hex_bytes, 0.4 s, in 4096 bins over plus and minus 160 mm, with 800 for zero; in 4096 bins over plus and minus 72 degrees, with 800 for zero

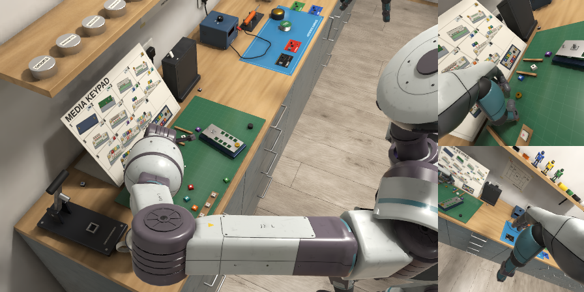R 485 691 1161, 0 100 0, -86 0 51, 119, tips 21 -14 152, 30 130 154, 6 130 155. L -191 1062 843, 0 100 0, 40 0 -92, 12, tips 25 -35 134, 26 -81 136, 8 -54 93. Camera 1097, 1 77 64, 100 -1 0

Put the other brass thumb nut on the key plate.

7FF7FE8008008008000008008008008008008008008008008087F6812800800800E55800800800800800800800800800
